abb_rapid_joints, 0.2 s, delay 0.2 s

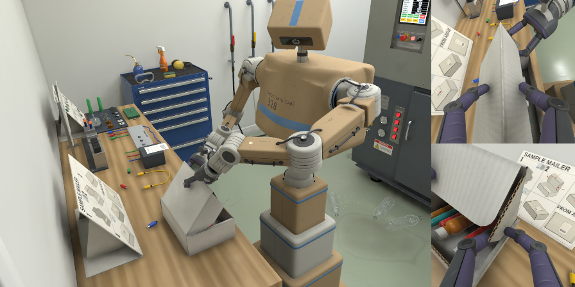R joints 2 33 -40 112 9 -29 102, 461 -168 127, 86 36 -37, 46 -85 24, 1, tips 0 -9 146, 0 8 145. L joints 77 14 -85 75 -47 5 140, 470 -41 187, 11 -69 -72, -98 4 -20, 50, tips 0 35 145, 0 -32 146. Torso joints 630. Base. Camera 884 895 865, -42 -78 -45, -86 51 -7
T_ROB_R: MoveAbsJ [2.0,33.2,-39.8,112.2,9.5,-29.4,102.4], vmax, fine, tool0;
T_ROB_R: g_MoveTo 1.1;
T_ROB_R: Set_thumb [0.0,-9.3,146.1];
T_ROB_R: Set_index [0.0,8.4,145.3];
T_ROB_L: MoveAbsJ [77.4,14.4,-85.4,74.6,-46.9,5.2,139.7], vmax, fine, tool0;
T_ROB_L: g_MoveTo 50.1;
T_ROB_L: Set_thumb [0.0,35.1,145.2];
T_ROB_L: Set_index [0.0,-31.6,145.6];
Set_torso [630.1];
Set_base [0.0,0.0,0.0];

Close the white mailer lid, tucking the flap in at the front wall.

T_ROB_R: MoveAbsJ [1.0,33.7,-39.9,112.9,9.7,-29.1,102.1], vmax, fine, tool0;
T_ROB_R: g_MoveTo 12.2;
T_ROB_R: Set_thumb [0.0,-16.3,145.6];
T_ROB_R: Set_index [0.0,14.8,145.5];
T_ROB_L: MoveAbsJ [76.7,14.5,-85.8,74.5,-45.4,4.2,138.0], vmax, fine, tool0;
T_ROB_L: g_MoveTo 45.6;
T_ROB_L: Set_thumb [0.0,32.9,145.1];
T_ROB_L: Set_index [0.0,-29.4,145.6];
